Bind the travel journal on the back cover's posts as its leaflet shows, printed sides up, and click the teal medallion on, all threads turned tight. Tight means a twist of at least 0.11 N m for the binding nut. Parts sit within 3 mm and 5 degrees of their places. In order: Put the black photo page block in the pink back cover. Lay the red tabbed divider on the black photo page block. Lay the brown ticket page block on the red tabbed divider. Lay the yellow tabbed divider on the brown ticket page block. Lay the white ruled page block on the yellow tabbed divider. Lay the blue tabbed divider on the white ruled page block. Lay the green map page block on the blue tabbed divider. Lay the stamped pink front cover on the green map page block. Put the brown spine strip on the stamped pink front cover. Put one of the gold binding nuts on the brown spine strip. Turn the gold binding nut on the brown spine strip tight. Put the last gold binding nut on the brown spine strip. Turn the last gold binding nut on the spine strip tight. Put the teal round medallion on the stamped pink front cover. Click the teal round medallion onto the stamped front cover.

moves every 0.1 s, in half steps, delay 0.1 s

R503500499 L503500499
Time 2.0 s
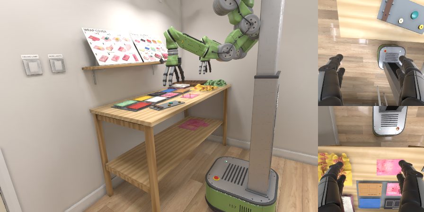C514 R601530636500600500441500419126t518426647i518574647m482574647r482426647e649495582 L520530499500600500559500581126t518574647i518426647m482426647r482574647e592495499

hold
R505500504503498499500
R510500509506496495500
R514502515509494490500
R518502522512492487500
R524500531517490485500 L500498500
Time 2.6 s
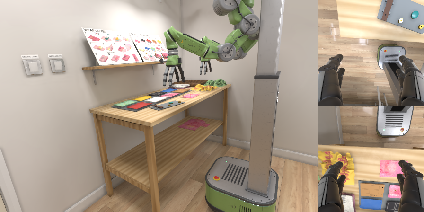C514 R603530639505600505444507417126t518426647i518574647m482574647r482426647e649495582 L520530499500600500559500581126t518574647i518426647m482426647r482574647e593495499

R528498536521486479500
R532496544524482476500e501498498
R535492549526480470500e501496496
R538486554530476463500e503498497
R539478556535470456500e504502493
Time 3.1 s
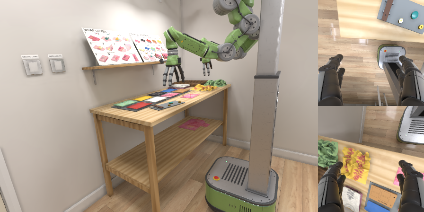C514 R612529651524593527462535414126t518426647i518574647m482574647r482426647e649495582 L520530499500600500559500581126t518574647i518426647m482426647r482574647e592495499

R538468558536464451500e507502490
R534456559538460441500e512500489 Le500502500
R524444556539454428500
R505428550542448421500
R479418540542442413500
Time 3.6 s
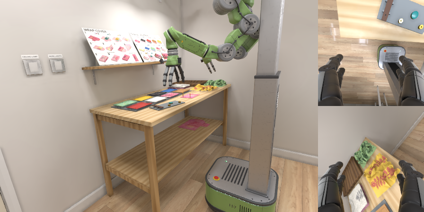C514 R621517668548556567522567429126t518426647i518574647m482574647r482426647e650495580 L520530499500600500559500581126t518574647i518426647m482426647r482574647e592495499

R449410528544440407500
R419412512545438405500
R392424497545438409500
R373446485543440417500
R362468478537440430500
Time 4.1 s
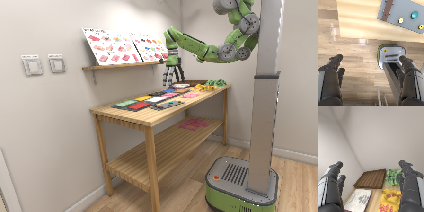C514 R600493673520490598593532484126t518426647i518574647m482574647r482426647e656498577 L520530499500600500559500581126t518574647i518426647m482426647r482574647e592495499

R360490479529442442500
R366510485518444455500
R378524495508446469500
R389536505496446480500
R398540512488448486500
